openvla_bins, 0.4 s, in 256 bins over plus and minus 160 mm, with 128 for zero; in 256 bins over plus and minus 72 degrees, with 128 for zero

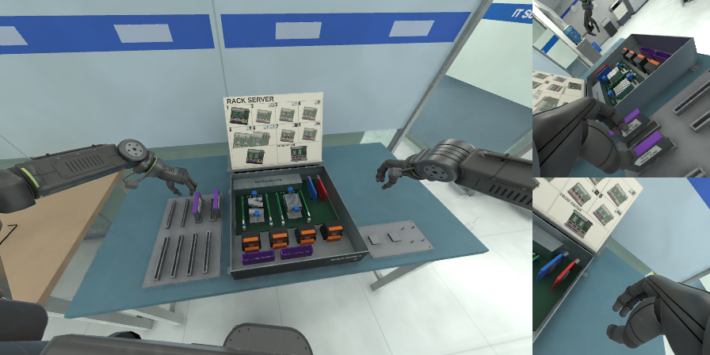R 372 17 566, 0 70 72, 8 -72 69, 18, tips 13 24 104, 20 54 106, 5 55 105, -8 34 55, -18 33 50. L -287 54 627, 0 69 72, -99 12 -11, 25, tips 13 -21 104, 20 -58 105, 6 -59 105, -8 -34 56, -18 -33 50. Base. Camera 636, 0 -69 -72

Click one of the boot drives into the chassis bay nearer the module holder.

128 128 128 128 128 128 56 128 128 128 128 128 128 128 128 128 128 128 128 128 128 128 128 128 128 128 128 128 80 128 128 128 128 128 128 128 128 128 128 128 128 128 128 128 125 141 124
